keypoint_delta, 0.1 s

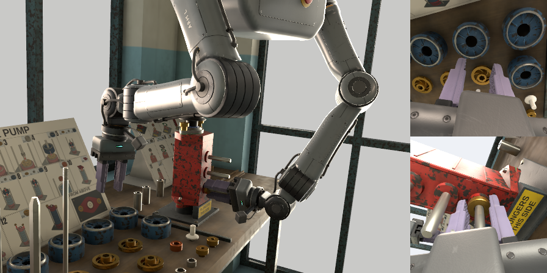R 40 361 1103, -89 0 46, 23 87 44, 31. L -216 317 942, -9 100 -1, 76 7 64, 36. Base. Camera 452, 1 18 98, 100 -7 0

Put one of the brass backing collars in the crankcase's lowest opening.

R499500500497491496502508505 L499500500 B500500500
